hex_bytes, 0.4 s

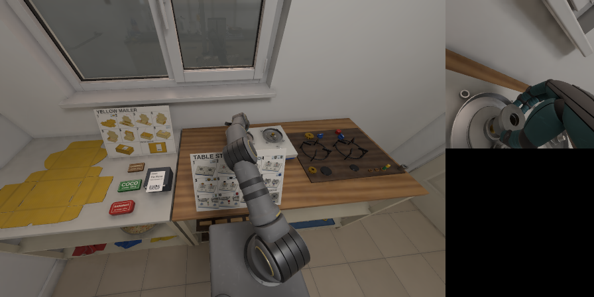R 133 630 689, 4 100 7, 50 -8 86, 36, tips 13 15 104, 21 64 105, 5 64 105. Base. Head -6 49. Camera 754, 0 75 66, 100 0 0

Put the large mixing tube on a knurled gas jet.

7FF8068677F1806800BAE800800800800800800800800800800800800800800
